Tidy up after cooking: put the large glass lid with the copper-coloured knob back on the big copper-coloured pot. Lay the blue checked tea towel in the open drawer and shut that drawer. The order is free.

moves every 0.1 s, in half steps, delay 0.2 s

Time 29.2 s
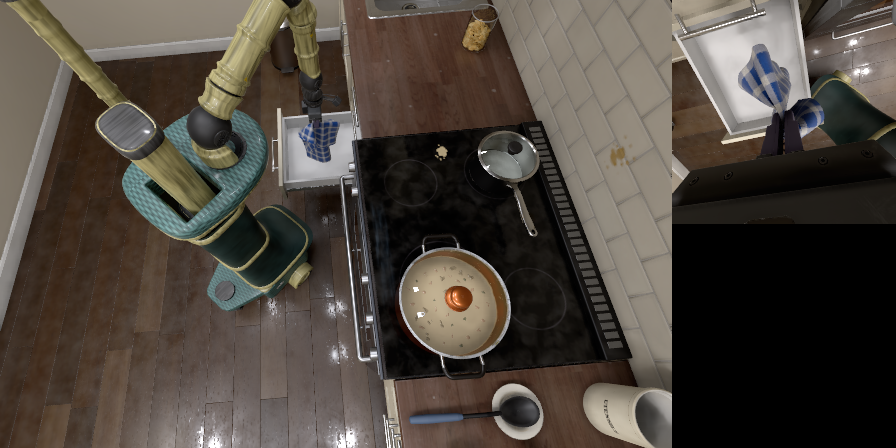C569 R475761453500600500507500400004e467624446

hold
hold
hold
R498498496500498500500
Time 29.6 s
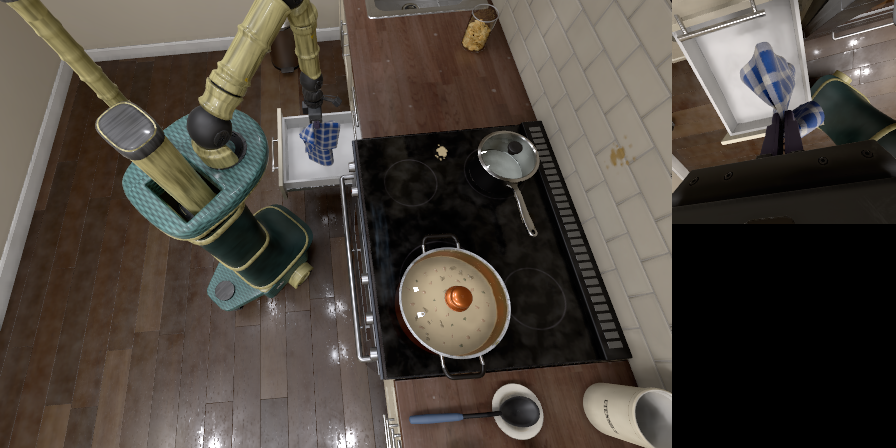C569 R475761453500600500507500400004e468625446

R498500493
hold
hold
R500498500
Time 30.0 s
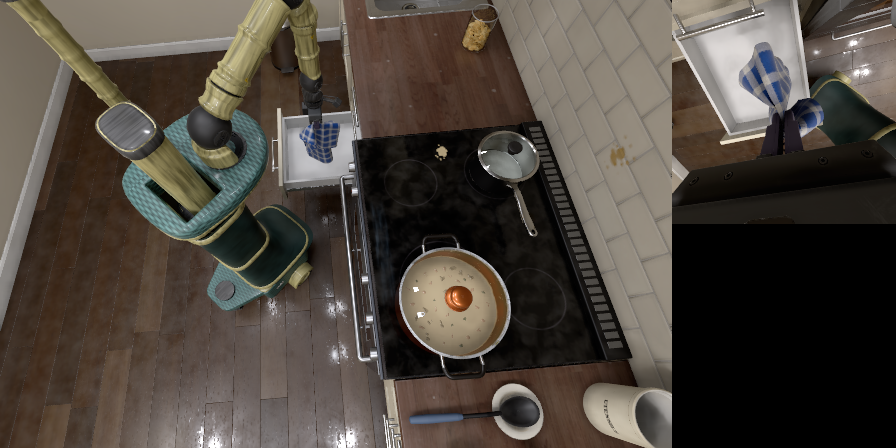C569 R475761452500600500508500400004e468625446

hold
hold
hold
hold
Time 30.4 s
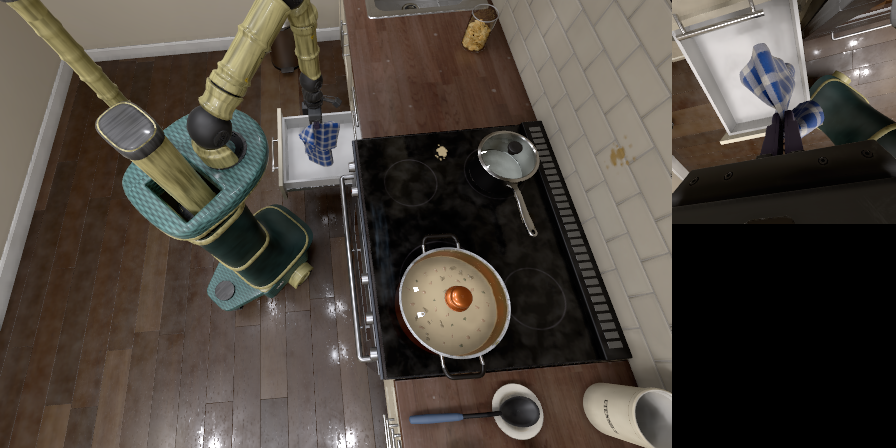C569 R475761452500600500508500400004e468624446

hold
hold
hold
hold
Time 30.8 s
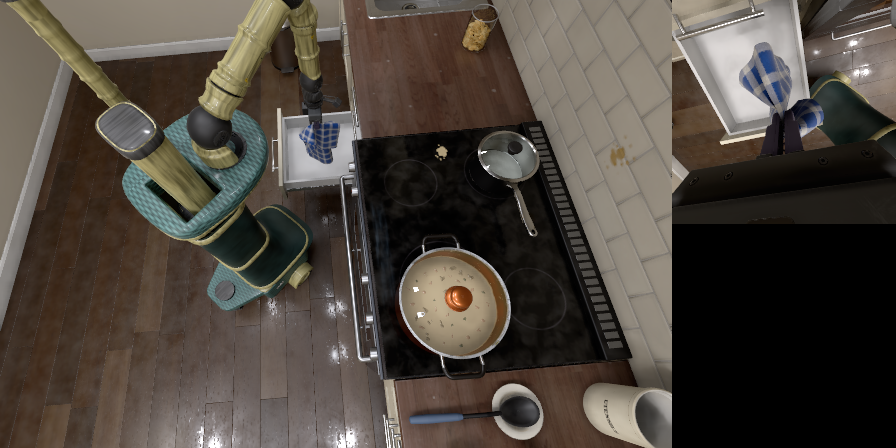C569 R475761452500600500508500400004e468624446

hold
hold
hold
hold
